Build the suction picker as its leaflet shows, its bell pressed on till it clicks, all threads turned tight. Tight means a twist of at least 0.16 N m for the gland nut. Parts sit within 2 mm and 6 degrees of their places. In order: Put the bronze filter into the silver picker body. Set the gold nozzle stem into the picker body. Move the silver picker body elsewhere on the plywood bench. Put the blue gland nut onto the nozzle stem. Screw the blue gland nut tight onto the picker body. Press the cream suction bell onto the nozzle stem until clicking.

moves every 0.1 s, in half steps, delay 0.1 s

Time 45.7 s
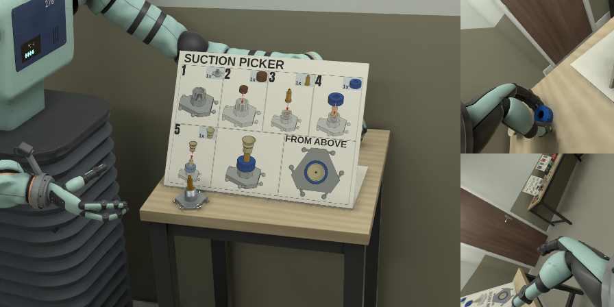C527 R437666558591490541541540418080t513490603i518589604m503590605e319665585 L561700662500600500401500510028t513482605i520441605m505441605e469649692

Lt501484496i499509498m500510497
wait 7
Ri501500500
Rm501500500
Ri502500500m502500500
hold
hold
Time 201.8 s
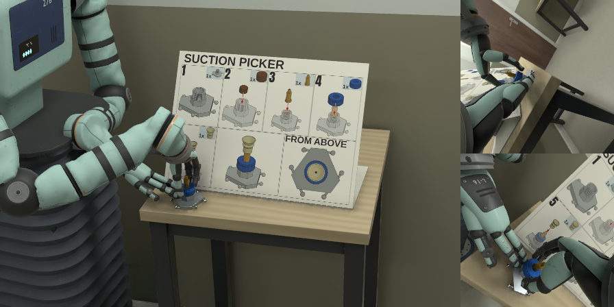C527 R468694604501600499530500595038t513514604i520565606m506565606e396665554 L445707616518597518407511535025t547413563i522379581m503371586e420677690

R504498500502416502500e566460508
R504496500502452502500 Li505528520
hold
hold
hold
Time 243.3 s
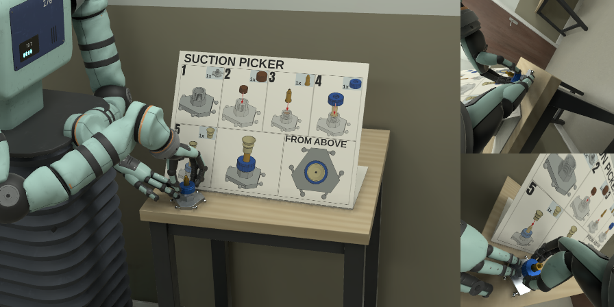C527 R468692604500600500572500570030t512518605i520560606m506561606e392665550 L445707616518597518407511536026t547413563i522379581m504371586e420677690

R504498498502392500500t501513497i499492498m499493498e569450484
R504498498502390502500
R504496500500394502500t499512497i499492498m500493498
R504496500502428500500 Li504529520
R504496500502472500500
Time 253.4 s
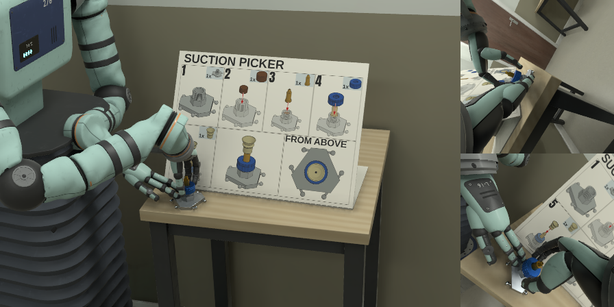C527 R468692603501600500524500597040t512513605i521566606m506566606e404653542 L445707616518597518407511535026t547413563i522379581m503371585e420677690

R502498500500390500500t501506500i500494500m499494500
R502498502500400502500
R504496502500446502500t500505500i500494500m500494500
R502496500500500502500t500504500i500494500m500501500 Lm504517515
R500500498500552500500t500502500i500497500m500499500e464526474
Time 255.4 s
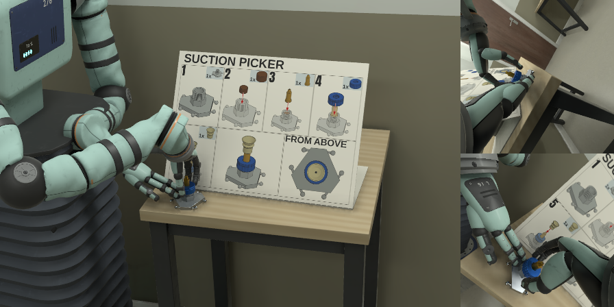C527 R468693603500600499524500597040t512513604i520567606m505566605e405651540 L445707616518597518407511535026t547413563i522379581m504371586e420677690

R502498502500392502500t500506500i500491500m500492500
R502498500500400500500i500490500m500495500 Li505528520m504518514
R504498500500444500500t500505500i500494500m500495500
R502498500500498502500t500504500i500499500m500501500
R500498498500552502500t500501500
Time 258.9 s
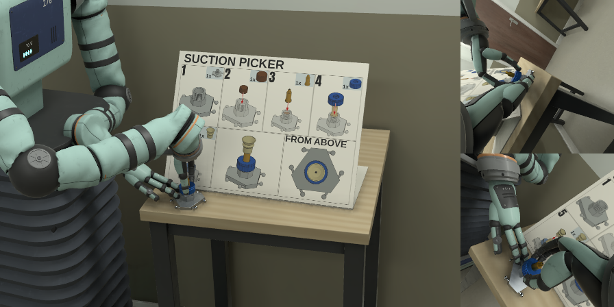C527 R468693603500600499517501599028t513520604i520561606m506561605e408648539 L445707616518597518407511535026t547413563i522379581m503371586e420677690

R502498500502608498500t500503500i500498500m500498500
R504498500502600498500t500499500i500501500m500501500e452556533 Li505529520
R504498498500554498500t500498500i500502500m500502500
R502498500500500498500t500498500i500503500m500503500
R502502502500448500500t500498500i500503500m500504500
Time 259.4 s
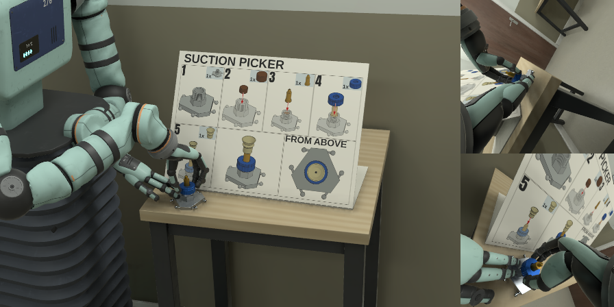C527 R468692603500600500586500551030t513518605i521562606m506562605e395658542 L445707616518597518407511535026t547413563i522379581m504371586e420677690

R502502500500410502500t500496500i500504500m500504500e544446467
R504498498500394502500t500496500i499503500
R504498498500392500500t500496500e562456508 Lm504516514
R504498500502392500500
R504496502502390502500t500504500i500496500m499497500
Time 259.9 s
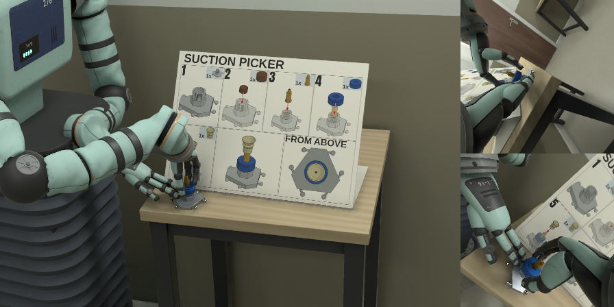C527 R468693603501600499524501597039t512514605i520566606m506566605e407647538 L445707616518597518407511535025t547413563i522379581m504371586e420677690

R502496502500390502500t500506500i500494500m499491500
R502496502500400502500m500492500
R504496500502444502500t500505500i500494500
R504498500500498502500t500504500i500499500m500501500
R500500498498552500500t500503499i500497499m500497499 Li504529520
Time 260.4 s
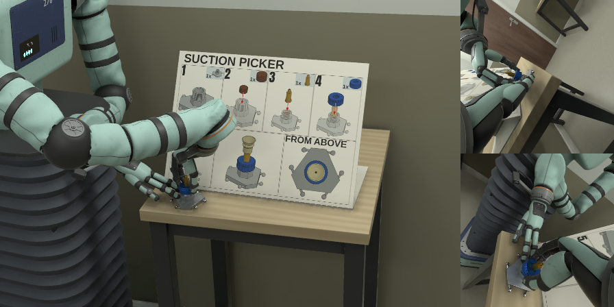C527 R468692604500600501442499581029t513519605i520561606m505561606e423639550 L445707616518597518407511535025t547413563i523379581m504371586e420677690

R500500498500590500500t501507498i499495499m500494498
R500500498500606500500t502509498i499493499m500493498e429536444
R502498498500608500500t502511498i499493499m500493498 Lm503516514
R502498498502608498500t502512497i499493498e432530464
R502500500502608498500t502509498i499494498m499494498
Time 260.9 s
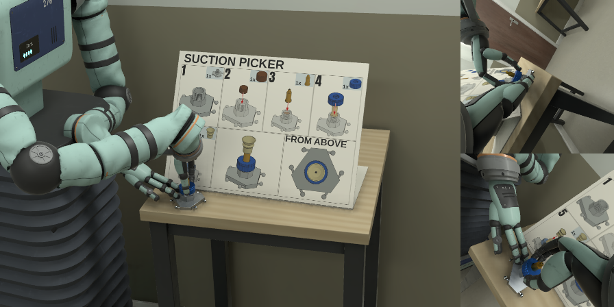C527 R468693604500600499517501599027t512520604i520560606m506560605e409645538 L445707616518597518407511535026t547413563i523379581m504371586e420677690

R502500500502608498500t500503500i500498500m500498500e445548509 Li503529520
R502498500502600498500t499499500i500501500m500501500
R502496500502556498500t499499500i500502500m500502500
R502498500500502498500t500498500i500502500m500503500 Lm502516515
R502502502498448500500t501498500i500503500m500503500
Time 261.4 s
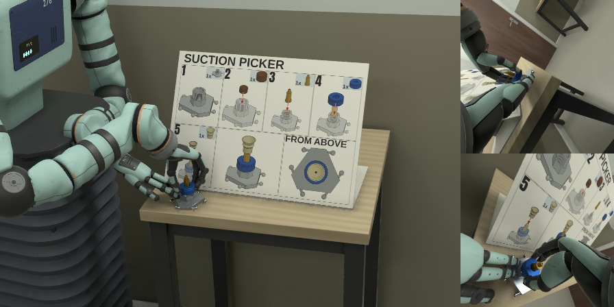C527 R468692603500600500586499551030t511518604i521561605m506561606e397656539 L445707616518597518407511535026t547413563i523379581m504371586e420677690

R502502500498410502500t501495500i500506500m500505500e544446471
R504498498500396502500i500504500
R504498498502392502500e560458510 Lm503517515
R504498500502390502500
R504496502502390502500t501504500i499497500m500497500
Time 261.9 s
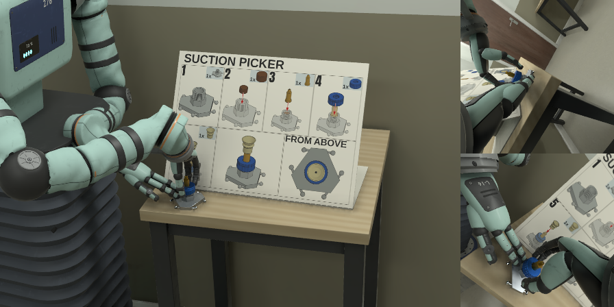C527 R468693603500600499524501597040t512513604i521566605m505566605e408645536 L445707616518597518407511535026t547413563i522379581m503371586e420677690

R504496502502392502500t501506500i499491500m500491500
R504498502500400502500i500494500m500495500
R502498500500446500500t500505500i500494500m500494500
R502498500500500500500t500504500i500500499m500501500
R500500498498552502500t500503499i500496499m500497499 Lm503517514
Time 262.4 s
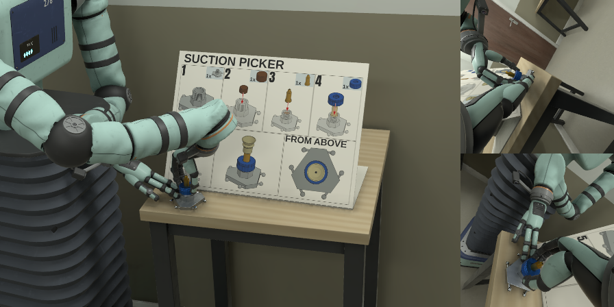C527 R468693604500600501442500582030t513518605i520561606m505561606e424638549 L445707616519597518407511536026t547413563i522379581m503371586e420677690

R500500498500590502500t501508498i499494499m500495498 Li504529520
R502498498500604500500t501512497i499492499m500491497
R502500498500608500500e431528450 Lm504516513
R502500498502610498500
R502498500502602498500e443530479
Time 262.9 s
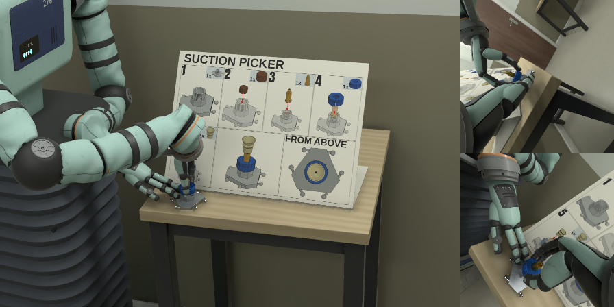C527 R468693604499600499517501599027t513520604i521560605m506560605e410643537 L445707616518597518407511535025t547413563i522379581m503371586e420677690

R504498500502562498500
Lm503517514
R504498500500504500500
hold
Lm503516514
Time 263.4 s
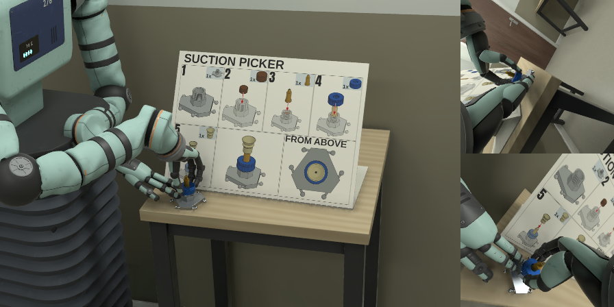C527 R468693604500600500561500579027t513520604i521559605m506560605e403648534 L445707616518597518407511535025t547413563i522379581m504372586e420677690

hold
hold
Re483530519 Lm503517515
Re467560542
Re462568558 Li505529520
Re464566568
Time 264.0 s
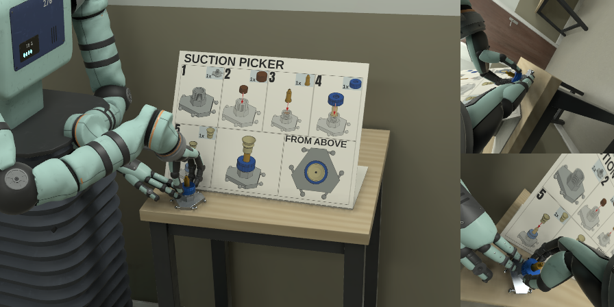C527 R468693604500600500561500579027t513520604i521559605m506559605e399654539 L445707616518597518407511535026t547413563i522379581m504371586e420677690

Re467560576
Re476548571 Lm503516515
hold
R502498500
Lm503517515
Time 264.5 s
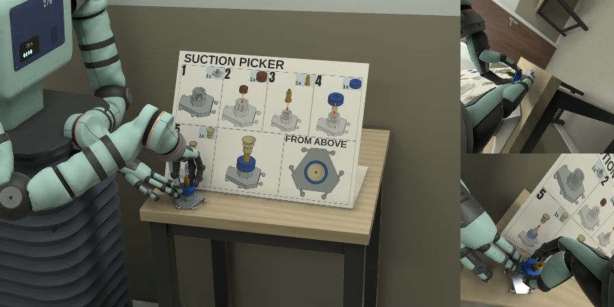C527 R468693604500600500561500579027t513520604i521559605m506559605e392668555 L445707616518597518407511535026t547413563i523379581m504371586e420677690

Lm503518515
hold
Rt502512497m499494498
Lm503516514
hold
R502500498500528500500t500505499i499497499m500497499e481514521
R502500498500572500500t499500500i500501500m501500500
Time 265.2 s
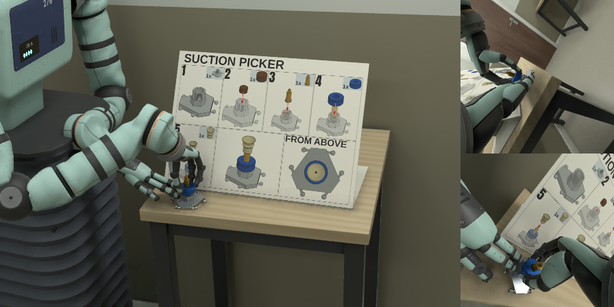C527 R468693604500600500561500579027t514520604i520559606m505559605e392667555 L445707616518597518407511535026t547413563i523379581m504371586e420677690

R502498500500566500500t499499500m501501500e473518522
R502498500500522500500t499498500i500501500m500502500e499496486
R502500500500466500500t500498500i500502500m500502500 Lm503517514
R502502500500420500500t500497500i500503500m500504500e543462449
R502500498500398500500t500495500i500505500m500505500
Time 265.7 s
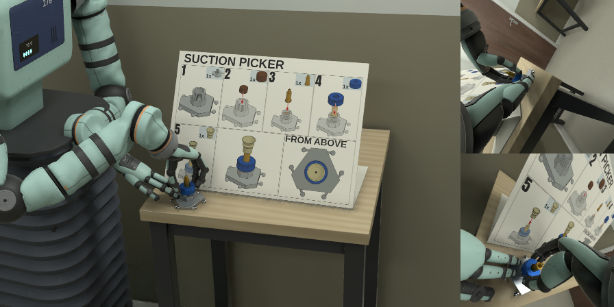C527 R468693604500600500579500561031t513517604i521561606m505562605e389669556 L445707616518597518407511535026t547413563i523379581m504371586e420677690

R504498498500392502500t500496500e572450472
R504498498502392502500m500502500
R504498500502390502500t500501500i499499500m500499500 Li504528520
R504496500502390502500t500506500i499494500m500493500e585448527
R502496502502392502500m500492500
